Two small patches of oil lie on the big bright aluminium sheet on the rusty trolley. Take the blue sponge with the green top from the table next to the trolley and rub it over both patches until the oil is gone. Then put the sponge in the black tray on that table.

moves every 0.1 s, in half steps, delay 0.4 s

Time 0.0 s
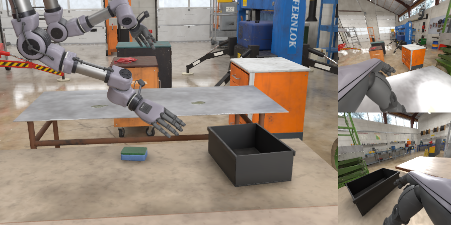C517 R500607571561572534557490419096t515488623i526605624m505606625r484606622l460602603e390532555 L479550698554583514507512401096t515512623i526395624m505394625r484394622l460398603e374530679

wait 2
Lr501511501l500502501
Lr504542494l505524507
Lr505563467l511553495
Lr503550448l512560467
Lr501521458l507537454
Lr500503480l501509467
Lr500501493l499498485
Lr500500495l500499494
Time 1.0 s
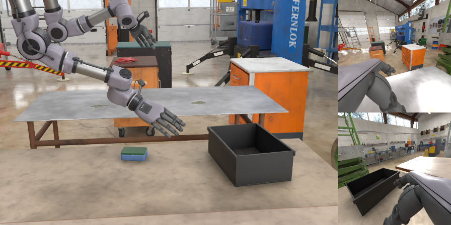C517 R500607571561572534557490419096t515488623i526605624m505606625r484606622l460602603e390532555 L479550698554583514507512401096t515512623i526395624m505394625r489458590l472453597e374530679

R503488485497500498500 L492506487499502497500t500497501i500503501m500504500
R508468462490502493500 L477516469500502496500t500495502i500502501m500502501l500500498
R510450444485502490500 L465528451500504493500t500485504i500507502m500508501r500500497l500500497
R511432438483502486500 L460534441499506490500t500499500i500502500m500501499r500500499l500500499
R508422441483502486500 L458538437500506488500m500500499
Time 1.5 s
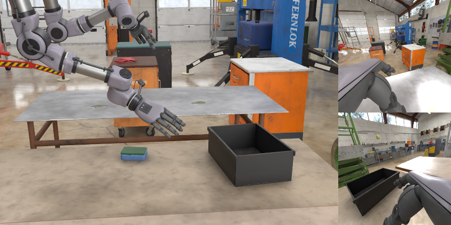C517 R501606570561572533557489419096t515488623i526605624m505606625r484606622l460602603e389532554 L479551697555583513506512401096t515512623i526395625m505395625r489460567l473462560e373530678

R504410446481502485500 L455542433500508486500r500500501l500500501
R499406454481500485500 L457548434498508484500
R494402465483500486500 L459554435499508483500
R488398471485500486500 L465560439500510481500
R484396477485500486500 L473564449500512478500
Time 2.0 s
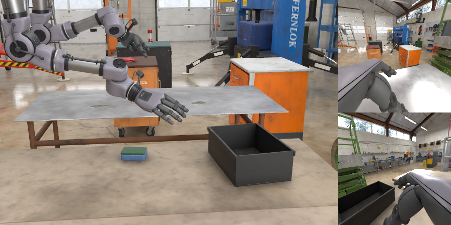C517 R503585553570568520553468422096t515488623i526605624m505606625r484606622l460602603e381533547 L468561680564576509501511401093t515508624i525403627m505398625r489460566l473462559e356532659

R478396486487500487500 L485562464500512478500
R475398491489500488500 L495560478499510480500
R472398496490498486500 L500544488500508486500
R468402498492498487500 L502520497
R468408498492498490500
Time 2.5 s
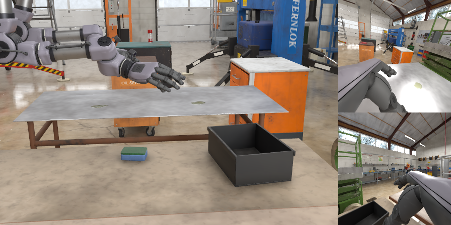C517 R500560546577563512549453427096t515488623i526605624m505606625r484606622l460602603e370533542 L461575667576565503495511401093t515509624i525403627m505398625r489460566l473462559e343529641

R471422500494500491500
R480448501495500492500
R493478500
R498496499
R500500500
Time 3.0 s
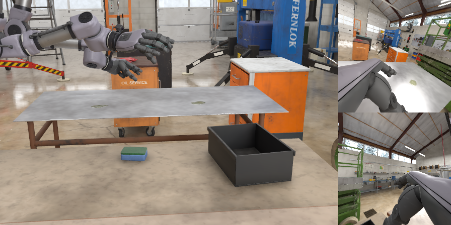C517 R491535545583556508545443431096t515488623i526605624m505606625r484606622l460602603e360532540 L462580665580560500492511401093t515509624i525403627m505398625r489460566l473462559e343529641

hold
B499497499
B495489497
B490478495
B484466492
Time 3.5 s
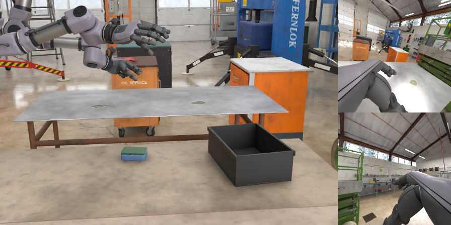C517 R490532545584555507544441432096t515488623i526605624m505606625r484606622l460602603e359531540 L462580665580560500492512401093t515509624i525403627m505398625r489460566l473462559e343529641

B480457489
B477451487
B474445486
B472440486
B471439485
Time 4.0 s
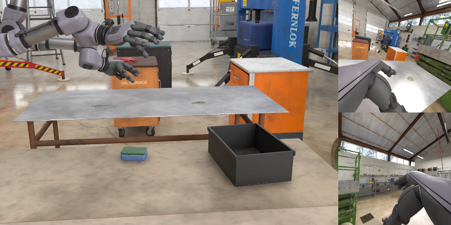C517 R484532529584554505542441431096t515488623i526605624m505606625r484606622l460602603e352531527 L458580649580560498489511401093t515509624i525403627m505398625r489460566l473462559e339529628

B473443486
B474447486
B477452488
B480458489
B486468492
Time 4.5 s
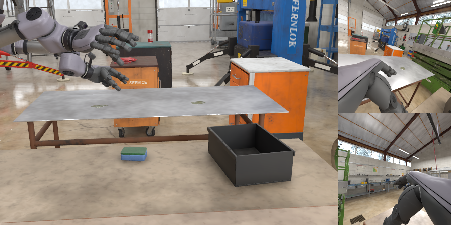C517 R467532490584554501539441429096t515488623i526605624m505606625r484606622l460602603e336531495 L448580612579560494484511402093t515509624i525403627m505398625r489460566l473462559e328529597

B490479495
B495490498
hold
hold
hold
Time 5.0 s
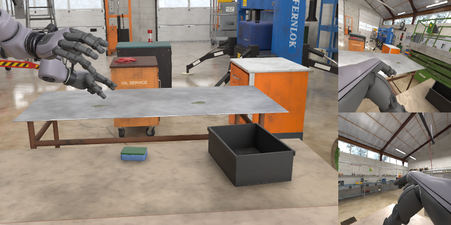C517 R456532466584554498536441428096t515488623i526605624m505606625r484606622l460602603e324531476 L441580588579560492481511403093t515509624i525403627m505398625r489460566l473462559e320529577

hold
hold
hold
R500504500 L500504500
R500514500e500514500 L500514500e500514500
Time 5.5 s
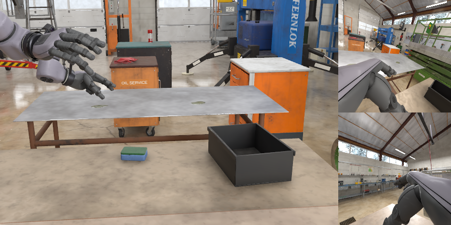C517 R455532466584554498536441428096t515488623i526605624m505606625r484606622l460602603e324531475 L440580588579560491481512403093t515509624i525403627m505398625r489460566l473462559e320529577

R500526500e500528500 L500526500e500528500
R500538500e500538500 L500538500e500538500
R500546500e499540502 L500546500e503540499
R500550500e499540502 L500550500e503542499
R500546500e499542502 L500546500e500542500
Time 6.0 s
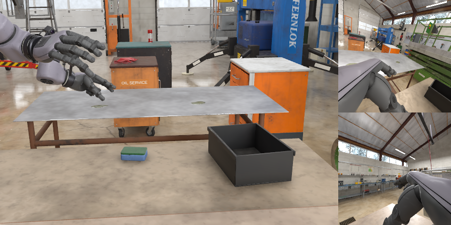C517 R455535466584555498536441427096t515488623i526605624m505606625r484606622l460602603e324534475 L440583588579560491481512403093t515509624i525403627m505398625r489460566l473462559e320532577

R500544500e500542500 L500544500e500542500
R500540500e500542500 L500540500e498542499
R500540500e500542500 L500540500e498540499
R500542500e500542500 L500540500e500540500
R500542500e500542500 L500542500e500542500
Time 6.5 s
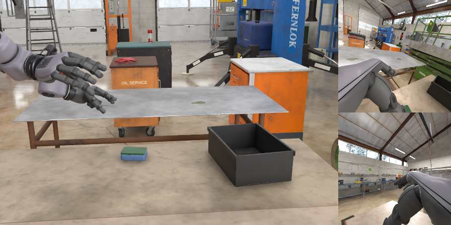C517 R455549466584554498536441428096t515488623i526605624m505606625r484606622l460602603e324545476 L440597588579560491481512403093t515509624i525403627m505398625r489460566l473462559e320543577

R500542500e500542500 L500542500e500542500
R500540500e500542500 L500540500e500542500
R500542500e500542500 L500542500e500542500
R500542500e500542500 L500542500e500542500
R500540500e500540500 L500540500e500540500
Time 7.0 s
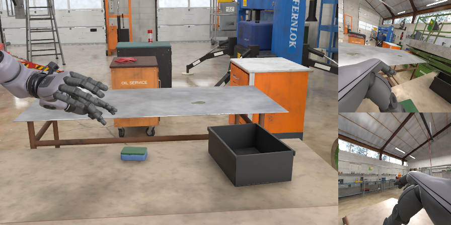C517 R455559466584554498536441427096t515488623i526605624m505606625r484606622l460602603e324556476 L440607588579560491481512403093t515509624i525403627m505398625r489460566l473462559e320554577

R500540500e500540500 L500540500e498540499
R500534500e501540498 L500536500e497540501
R500528500e502542497 L500528500e494540501
R500516500e502526497 L500514500e496526500
hold
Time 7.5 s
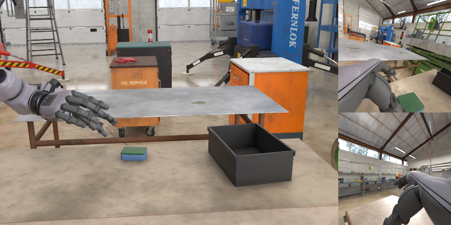C517 R455570466584554498536441428096t515488623i526605624m505606625r484606622l460602603e324567476 L440618588579560491481512403093t515509624i525403627m505398625r489460566l473462559e320565577

hold
R500500500
hold
hold
L519522496
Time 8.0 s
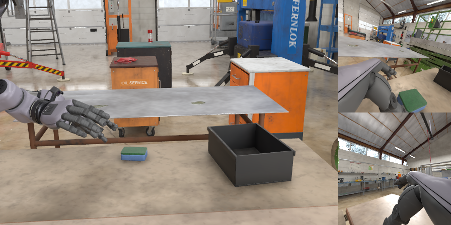C517 R455574466584554498536441427096t515488623i526605624m505606625r484606622l460602603e324573475 L440622588579560492481512403093t515509624i525403627m505398625r489460566l473462559e320570577

L539542492t500498500m500502500
L551550490t500497501i501495499m500501501
L552554493t500491502i500497500m500504501r500500499l500500499
L549550494t500497500i500496499m500502500r500500501l500500501
L542542494t500498499i500501499m500504499r500500501l500500501
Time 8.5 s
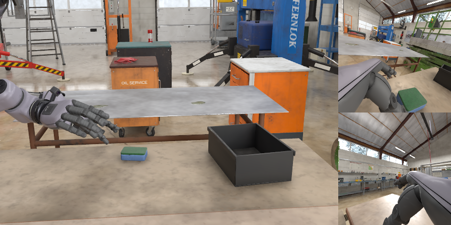C517 R455574466584555498536441427096t515488623i526605624m505606625r484606622l460602603e324573475 L444626587579560491481512403093t515508624i525403627m505398625r489460566l473462559e325572576

L535534494t500500499i500501499m500504499
L528526497t500499500i500503500m500503500
L516514498i500504500
hold
hold
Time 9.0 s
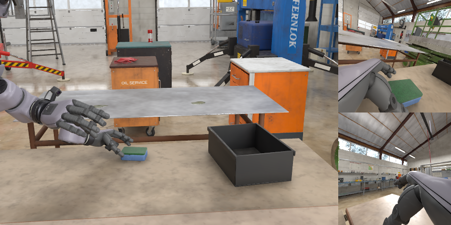C517 R455574466584554498536441427096t515488623i526605624m505606625r484606622l460602603e324573475 L457638585580560491481512403085t515502624i525401626m505403625r489460566l473462560e342574575

L500500500t500499500m500502500
Lt500495500i500503500m500505500
Lt500492500i499507500m500508500
Lt500490500i499509500m500510500
Lt500489500i499510500m500511500
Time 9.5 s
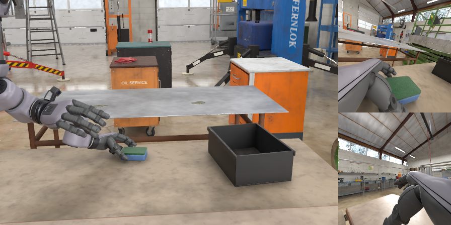C517 R455574466584554498536441427096t515488623i526605624m505606625r484606622l460602603e324573475 L459640585579560491481512403081t515501625i525405626m505405625r489460566l473462560e345575575

Lt500490500i499510500m500511500
Lt500490500i499511500m500512500
Lt500490500i499511500m500505500
Lt500502500i500505500m500506500
Li499506499m500506499
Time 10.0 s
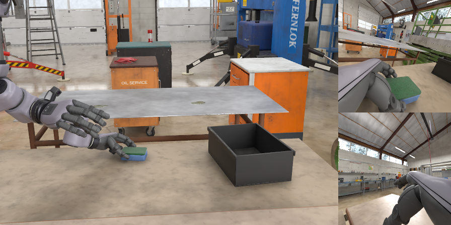C517 R455574466584554498536441427096t515488623i526605624m505606625r484606622l460602603e324573475 L459640585579560491481512403057t515489625i524417626m505418626r489460566l473462560e345575575

Lt500489499i499507499m500508498r500500499l500500499
Lt501474496i499512498m500512496r500500497l500500497
Lt502464492i499515497m500515495
Lt503467491i499516496m500516495r500500497l500500497
Lt502475493i499514497m500515496r500500497l500500498
